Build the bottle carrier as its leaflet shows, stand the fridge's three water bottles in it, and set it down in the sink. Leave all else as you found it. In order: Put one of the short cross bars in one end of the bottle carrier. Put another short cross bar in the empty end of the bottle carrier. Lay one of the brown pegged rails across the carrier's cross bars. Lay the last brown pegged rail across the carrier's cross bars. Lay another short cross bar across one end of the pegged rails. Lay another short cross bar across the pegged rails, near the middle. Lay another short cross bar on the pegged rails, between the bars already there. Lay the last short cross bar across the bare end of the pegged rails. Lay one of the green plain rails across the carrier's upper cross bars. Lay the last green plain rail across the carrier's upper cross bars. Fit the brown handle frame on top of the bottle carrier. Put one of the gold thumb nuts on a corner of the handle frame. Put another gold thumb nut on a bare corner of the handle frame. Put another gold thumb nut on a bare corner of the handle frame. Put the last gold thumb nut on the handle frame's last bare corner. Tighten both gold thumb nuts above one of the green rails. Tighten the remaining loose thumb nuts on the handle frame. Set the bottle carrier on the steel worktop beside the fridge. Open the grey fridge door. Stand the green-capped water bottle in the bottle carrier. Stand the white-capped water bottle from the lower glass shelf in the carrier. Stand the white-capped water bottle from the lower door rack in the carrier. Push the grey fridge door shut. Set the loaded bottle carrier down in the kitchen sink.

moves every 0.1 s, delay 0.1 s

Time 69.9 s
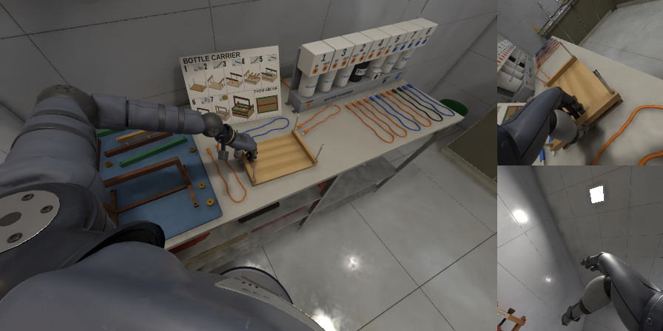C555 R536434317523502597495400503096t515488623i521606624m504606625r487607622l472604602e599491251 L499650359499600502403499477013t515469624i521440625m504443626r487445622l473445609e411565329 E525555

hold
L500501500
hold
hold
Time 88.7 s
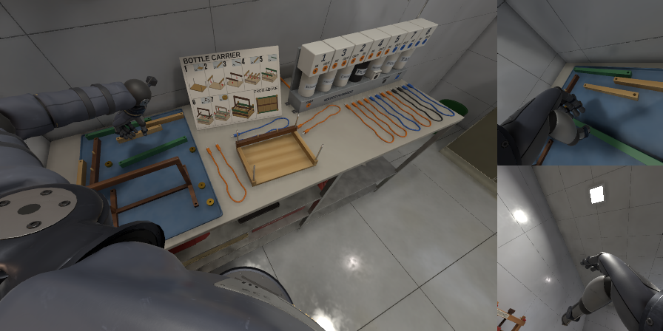C555 R536434317522502597495400503096t515488623i521606624m504606625r487607622l472604602e599491251 L394633379500600500599500484026t515474624i521433626m504433626r488432622l472430609e386558307 E525555

L441515479500484500500
L441515479500484500500
L441515479499484501500
L443514480499484501500
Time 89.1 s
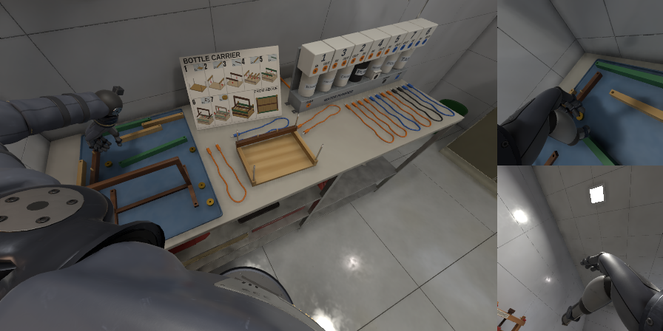C555 R536434317522502597495400503096t515488623i521606624m504606625r487607622l472604602e599491251 L369639370501600501600499507026t515474624i521433626m504433626r488432622l472430609e382555301 E525555

L447513481500485501500
L460510486500489500500
L474506491500493500500
L488503495
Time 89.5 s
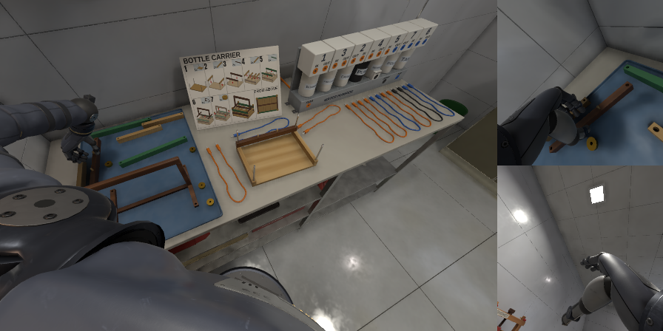C555 R536434317522502597495400503096t515488623i521606624m504606625r487607622l472604602e599491251 L349644363501600500597500526026t515474624i521433626m504433626r488432622l472430609e381556300 E525555

hold
hold
L500499500
hold
L500500500
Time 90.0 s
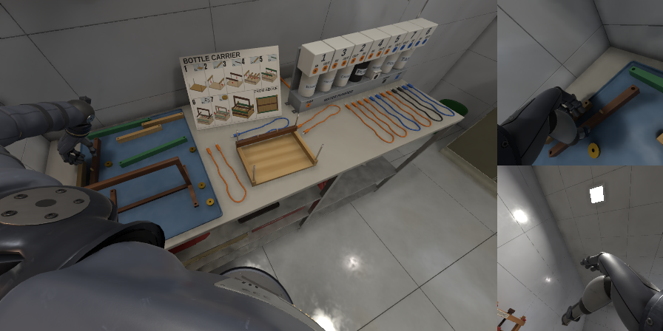C555 R536434317523502597495400503096t515488623i521606624m504606625r487607622l472604602e599491251 L347645362500600500596500527026t515474624i521433626m504433626r488432622l472430609e381556300 E525555

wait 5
L501500500
hold
hold
L500500500
L500501500
L500506499500499500500
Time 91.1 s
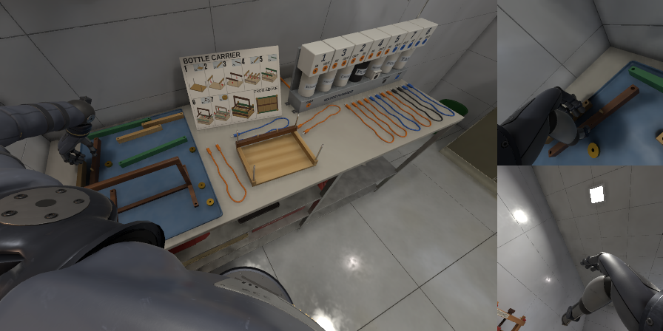C555 R536434317523502597495400503096t515488623i521606624m504606625r487607622l472604602e599491251 L347645362500600500596500527026t515474624i521433626m504433626r488432622l472430609e381556300 E525555

L501512498
L501517498500499500500
L501519498
L501517499
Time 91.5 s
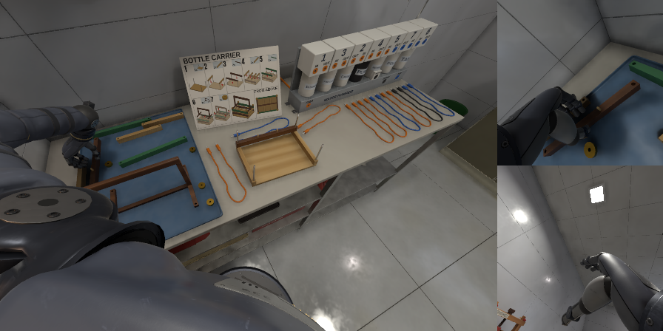C555 R536434317523502597495400503096t515488623i521606624m504606625r487607622l472604602e599491251 L347651362500600500596500529026t515474624i521433626m504433626r488432622l472430609e382558301 E525555

L501514500
L500507500
Le502497504
hold
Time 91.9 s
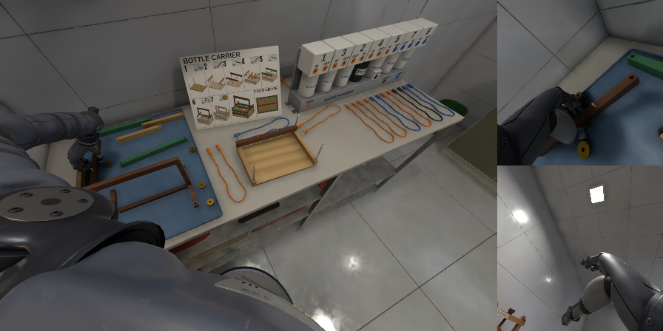C555 R536434317523502597495400503096t515488623i521606624m504606625r487607622l472604602e599491251 L348656361500600500596500529026t515474624i521433626m504433626r488432622l472430609e384561303 E525555

hold
hold
Lt500496500i500506500m500505500r500505500l500504500
L500500500t500495500i500507500l500505500
Lt500495500i500507499m500506499r500506500l500505500
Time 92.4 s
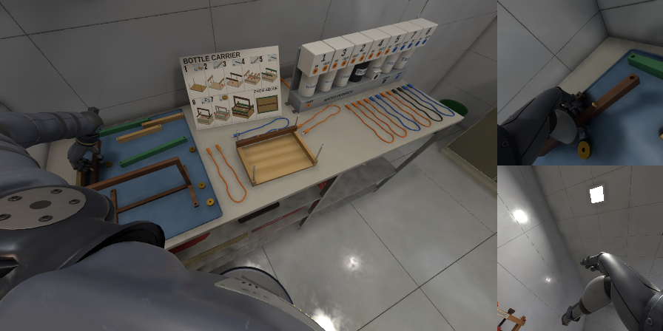C555 R536434317523502597495400503096t515488623i521606624m504606625r487607622l472604602e599491251 L348656361500600500596500529024t515473624i521434626m504434626r488434622l472431609e384560304 E525555

Lt500496500i500507499m500506500r500506500l500505500
Lt500496500i500506500r500506500l500505500
Lt500501500i500501500m500505500r500506500l500505500
Lt500497499i499502499m500501499r500506500l500507500
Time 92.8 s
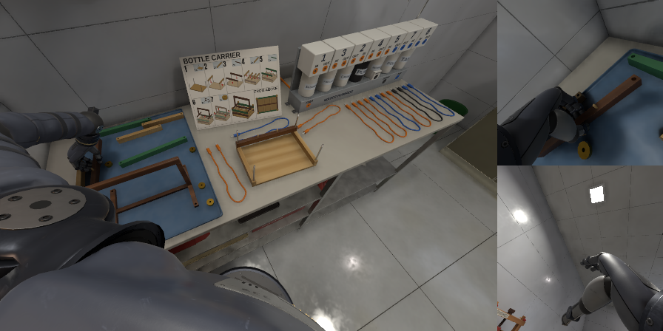C555 R536434317523502597495400503096t515488623i521606624m504606625r487607622l472604602e599491251 L348656361500600500596500529013t515469625i522441626m504441626r488442622l472438609e384560304 E525555

Lt500492498i499504498l500506500
Lt500491498r500502499
Lm500501500r500502499
hold
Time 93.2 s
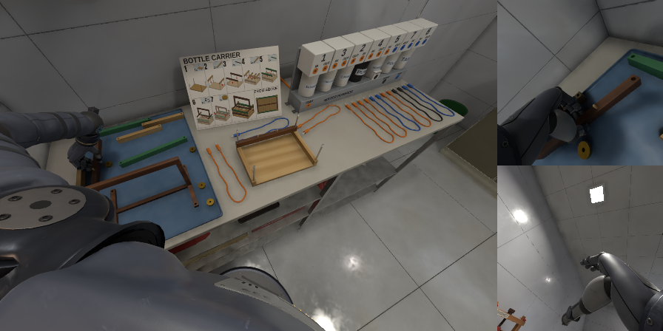C555 R536434317523502597495400503096t515488623i521606624m504606625r487607622l472604602e599491251 L348656361500600500596500529013t515470625i521442625m504442625r487445623l472445609e384560304 E525555

Lr500502499
hold
L500498500t500493498
L500491500
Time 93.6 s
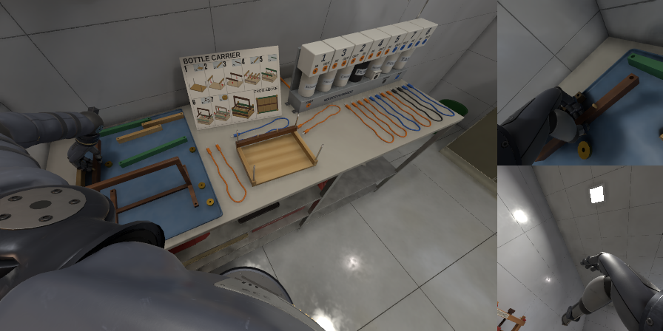C555 R536434317523502597495400503096t515488623i521606624m504606625r487607622l472604602e599491251 L348656361500600500596500529012t515469625i521441626m504442625r487445622l472445609e384560304 E525555

L500479500
L502462499
L506448498500501500500
L520446498500504500500
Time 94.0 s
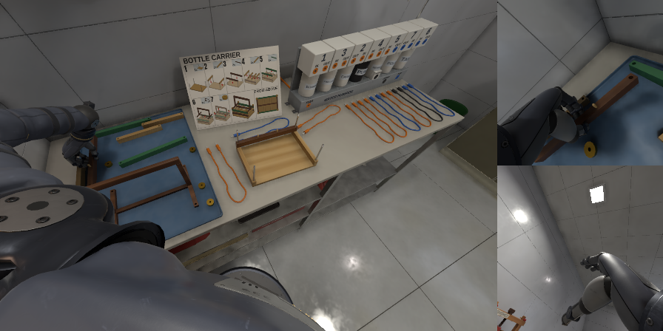C555 R536434317523502597495400503096t515488623i521606624m504606625r487607622l472604602e599491250 L348647361500600500596500529012t515469625i521441626m504442625r487445622l472445609e382556300 E525555

L535451497500508500500
L548461497500512500500
L555468496500513500500
L558472496500514499500
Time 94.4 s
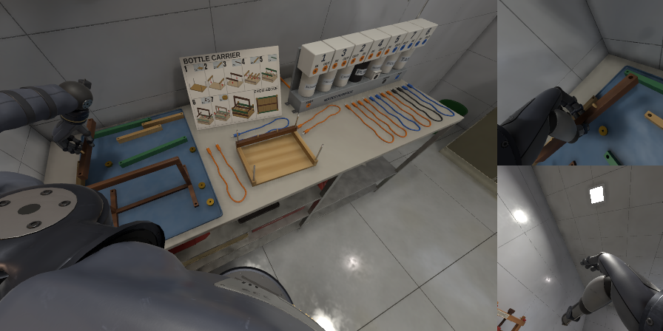C555 R536434317523502597495400503096t515488623i521606624m504606625r487607622l472604602e599491251 L361626360500600500598500518012t516469624i521441626m504442625r487445622l472445609e377548291 E525555

L558472496500514499500
L559473495499514500500
L559473495499514500500
L560475496500514499500
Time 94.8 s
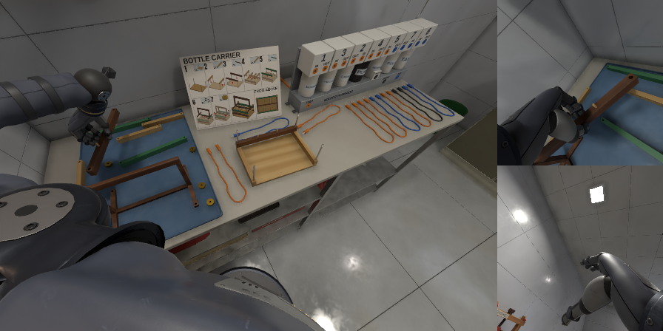C555 R536434317523502597495400503096t515488623i521606624m504606625r487607622l472604602e599491251 L385614359499600501600501498012t516469624i521441626m504442625r487445622l472445609e376546288 E525555

L561477496500514499500
L562481496499515500500
L561485496499514500500t498493498m500502499
L550490496500512499500
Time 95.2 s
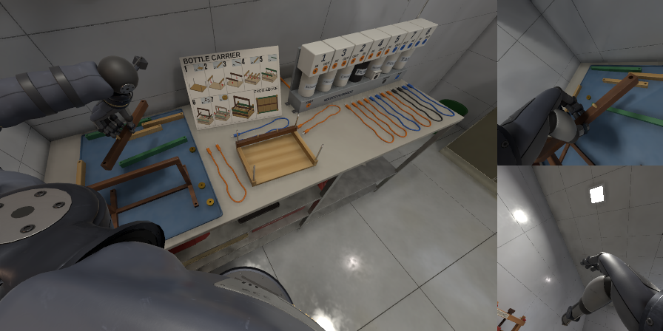C555 R536434317523502597495400503096t515488623i521606624m504606625r487607622l472604602e599491251 L411604357499600501597501477012t516469624i521441626m504442625r487445622l472445609e379549295 E525555

L539495497500509499500
L532497497499508500500
Re500500500 L534499497499508500500e514502521
L545500497500511499500e520494529
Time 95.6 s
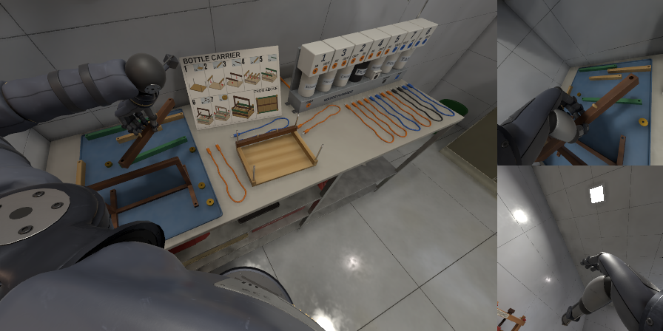C555 R536434317523502597495400503096t515488623i521606624m504606625r487607622l472604602e599491251 L429601355499600500593501463012t515469624i521441626m504443625r487445622l472445609e384554305 E525555

L557501497500514499500e529492536
L564505495500515500500e538495541
L565508495500515500500e543498540
Re500500500 L565508495500515500500e547491538
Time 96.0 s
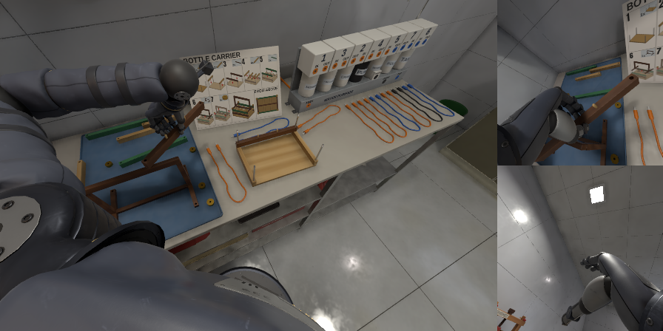C555 R536434317523502597495400503096t515488623i521606624m504606625r487607622l472604602e599491251 L451603354500600500585500447012t515469624i521441626m504443625r487445622l472445609e396552319 E525555

L563508495500515499500e550481533
Re500500500 L561508495500515499500e554472529
L557507495500514500500e554471523
L544505496500510500500e543478515
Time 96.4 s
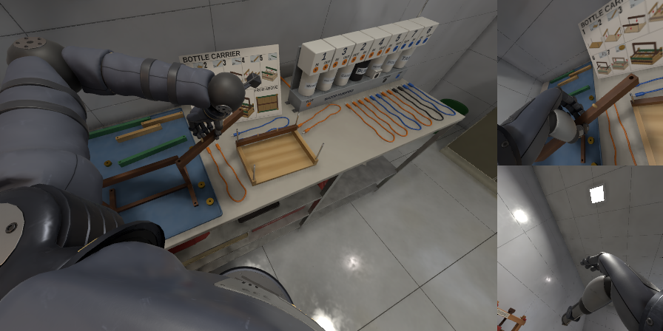C555 R536434317523502597495400503096t515488623i521606624m504606625r487607622l472604602e599491250 L478606352500600500571500429012t515469624i521441626m504443625r487445622l472445609e418544333 E525555

L528504497500506500500
L512501499499503499500
hold
hold
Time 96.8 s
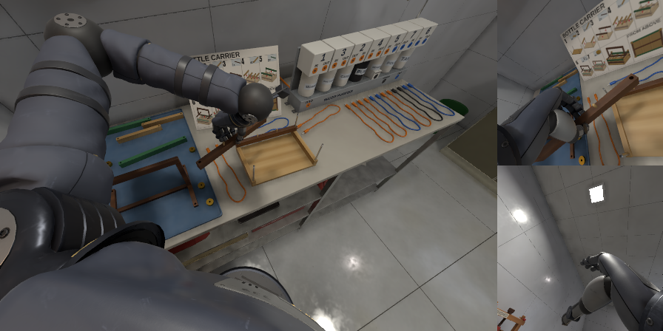C555 R536434317523502597496400503096t515488623i521606624m504606625r487607622l472604602e598491251 L491608351500600500563500422012t515469624i521441626m504443625r487445622l472445609e430539338 E525555

hold
B500500501
B500500511
B500500527
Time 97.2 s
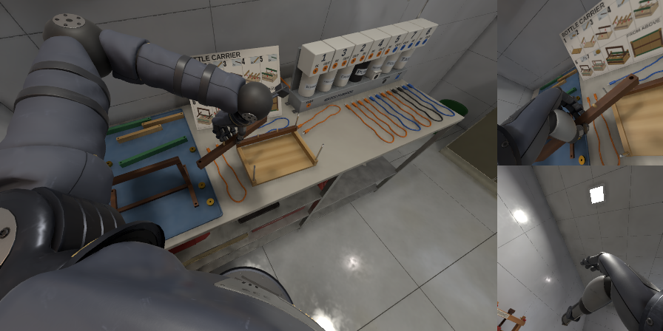C555 R536434317523502597495400503096t515488623i521606624m504606625r487607622l472604602e599491251 L491608351500600500563500422012t515469624i521441626m504443625r487445622l472445609e430539338 E525555

R497500500 B500500542
L497500500 B500500543
B500500531
hold
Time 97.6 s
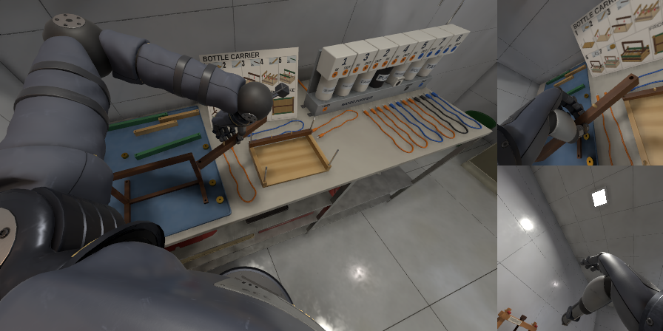C555 R536434317522502597495400503096t515488623i521606624m504606625r487607622l472604602e599491251 L491608351500600500563500422012t515469624i521441626m504443625r487445622l472445609e430539338 E525555

L504499499
hold
R503500499
hold
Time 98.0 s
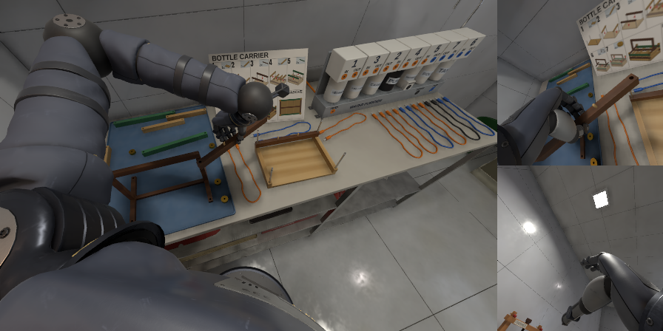C555 R536434317523502597496400503096t515488623i521606624m504606625r487607622l472604602e598491251 L491608351500600500563500422012t515469624i521441626m504443625r487445622l472445609e430539338 E525555

hold
hold
hold
hold
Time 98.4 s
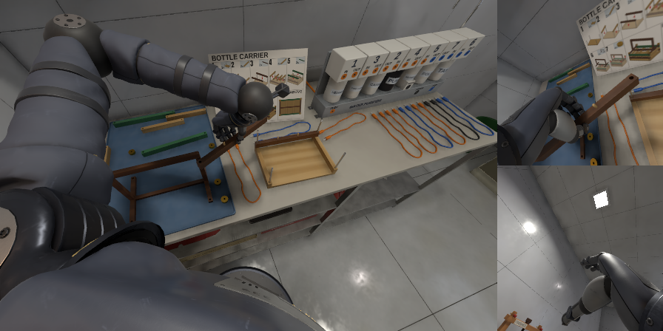C555 R536434317523502597495400503096t515488623i521606624m504606625r487607622l472604602e599491250 L492608351500600500563500422012t515469624i521441626m504443625r487445622l472445609e431539338 E525555

hold
hold
R499503500 L499503500
R500509500e500509500 L500509500e500509500
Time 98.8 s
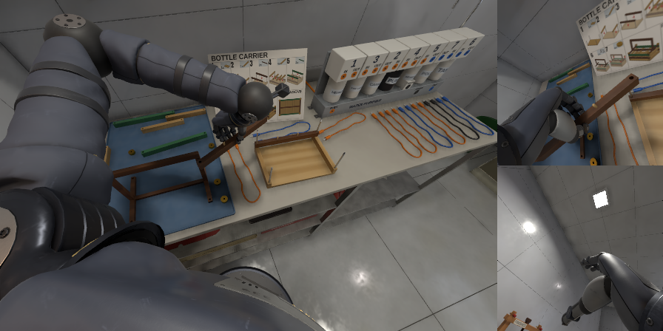C555 R536434317523502597495400503096t515488623i521606624m504606625r487607622l472604602e599491251 L491608351500600500563500422012t515469624i521441626m504443625r487445622l472445609e430539338 E525555

R501516500e499517500 L501516500e500517500
R501522500e500522500 L501522500e500522500
R500527500e502523501 L500526500e501524500
R499525500e501523501 L499525499e500523500
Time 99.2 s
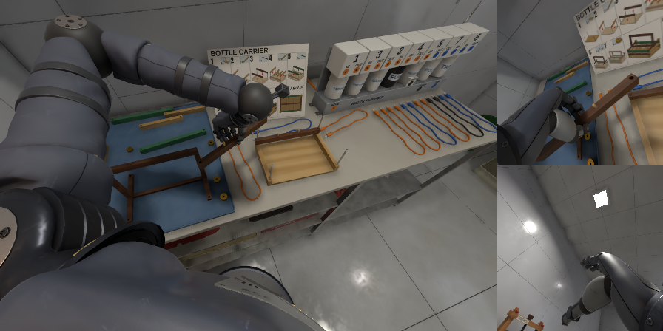C555 R536435317523502597495400503096t515488623i521606624m504606625r487607622l472604602e599491251 L492609351500600500563500422012t515469624i521441626m504443625r487445622l472445609e430540338 E525555

R500522500e500522500 L500522499e500522500
R500520499e500521500 L500520500e500521500
R500520499e500520500 L500519500e500520500
R500519500e500520500 L500518500e499519500
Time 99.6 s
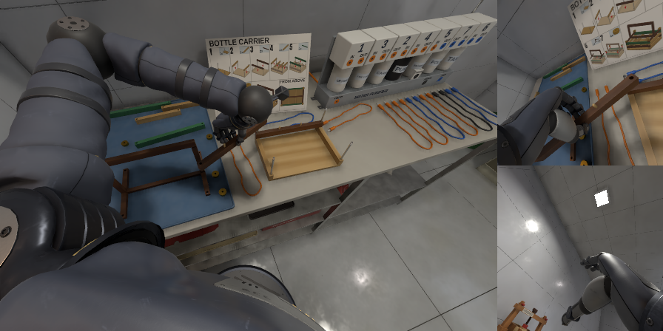C555 R536436317523502597495400503096t515488623i521606624m504606625r487607622l472604602e600492251 L492610351500600500563500422012t515469624i521441626m504443625r487445622l472445609e431540338 E525555

R500519500e499520500 L500519500e500520500
R500521500e500521500 L500521500e500521500
R500521499e500521500 L500521500e500521500
R500517499e499519499 L500516500e499519500
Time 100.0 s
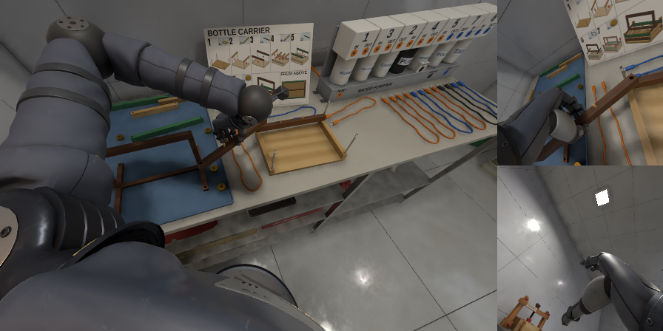C555 R536436317522502597495400503096t515488623i521606624m504606625r487607622l472604602e599492251 L492610351500600500563500422012t515469624i521441626m504443625r487445622l472445609e431540338 E525555

R500510500e498514499 L500509500e499513499
R500503500
L500500499
hold
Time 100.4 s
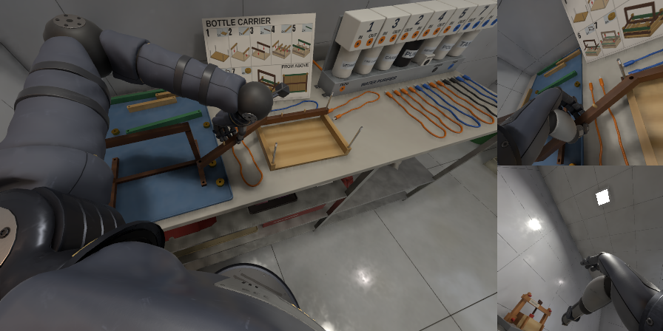C555 R536434317523502597495400503096t515488623i521606624m504606625r487607622l472604602e599491251 L491608351500600500563500422012t515469624i521441626m504443625r487445622l472445609e430539338 E525555

hold
hold
L500491500
L502479500e501482497
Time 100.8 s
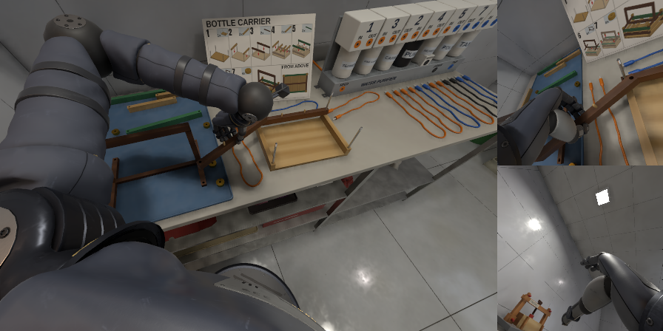C555 R536435317523502597495400503096t515488623i521606624m504606625r487607622l472604602e599491251 L492608351500600500563500422012t515469624i521441626m504443625r487445622l472445609e430539338 E525555

L513466498500503500500e512463495
L527459497500507500500e522458495
L544467496500511500500e534471499
L557481494500514500500e548485502
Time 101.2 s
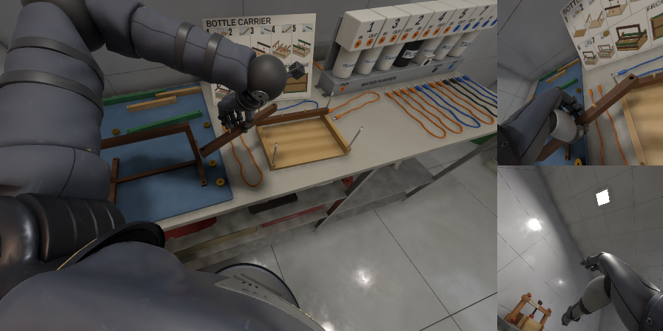C555 R536434317523502597495400503096t515488623i521606624m504606625r487607622l472604602e599491251 L499593351501600500557500418012t515469624i521441626m504443625r487445622l472445609e435527337 E525555

L563491494500515501500e553494503
L565493494500516500500e552496500
L565493494500516499500e550498497
L564492494500516499500e548499494
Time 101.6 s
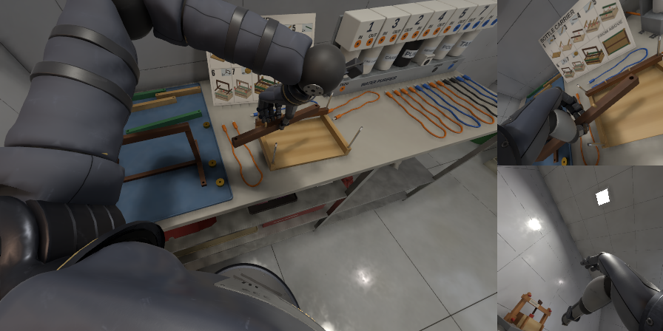C555 R536434317523502597495400503096t515488623i521606624m504606625r487607622l472604602e599491251 L526589348499600500538500407012t515469624i521441626m504443625r487445622l472445609e456522337 E525555

L562494494500515500500e546501492
L557498494500514500500e541508493
R500500500 L538506497501509499500e527513497
L518513499501504499500
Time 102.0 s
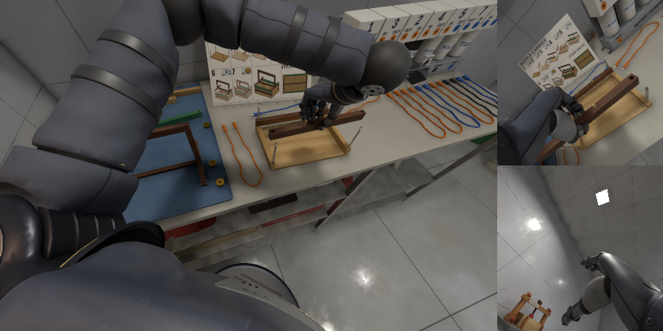C555 R536434317523502597495400503096t515488623i521606624m504606625r487607622l472604602e599491251 L551587346499600499517500402012t515469624i521441626m504443625r487445622l472445609e476523334 E525555

L504511500500502499500
hold
hold
hold
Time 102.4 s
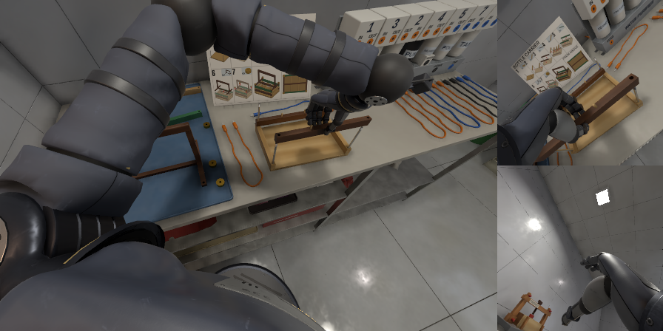C555 R536435317523502597495400503096t515488623i521606624m504606625r487607622l472604602e599491251 L553591345500600499515500401012t515469624i521441626m504443625r487445622l472445609e479527334 E525555

hold
L500500501
hold
hold
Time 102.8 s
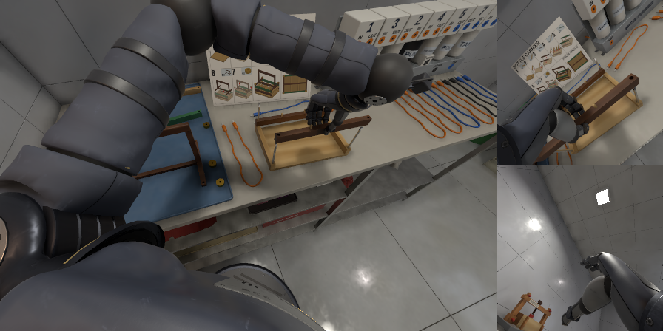C555 R536435317523502597495400503096t515488623i521606624m504606625r487607622l472604602e599491251 L553591346500600500515500401012t515469624i521441626m504443625r487445622l472445609e479527334 E525555

hold
hold
hold
L499500499
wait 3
L500502501
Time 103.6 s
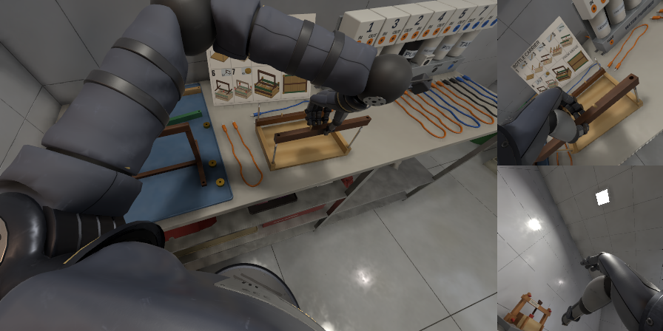C555 R536435317523502597495400503096t515488623i521606624m504606625r487607622l472604602e599491251 L553591345500600500515500401012t515469624i521441626m504443625r487445622l472445609e479527334 E525555

L499504501501501499500
L499506501501502499500
L499506500500502499500
L500505500
